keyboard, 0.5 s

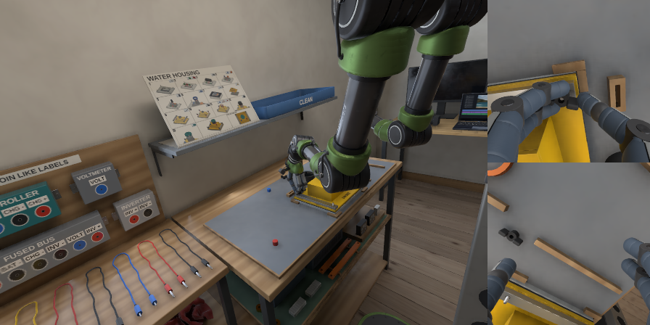R 468 482 1156, 0 100 -1, 99 0 -15, 110, tips 0 -64 145, 12 63 147, -12 63 147. L 166 516 937, 2 100 -6, -44 6 89, 11, tips 0 17 145, 12 -8 146, -12 -16 147. Base. Camera 586, -5 35 94, 99 16 0

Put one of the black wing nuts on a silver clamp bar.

L> a1 r2 z13 thumb 0 23 7 index 0 -27 6 middle 0 -21 5
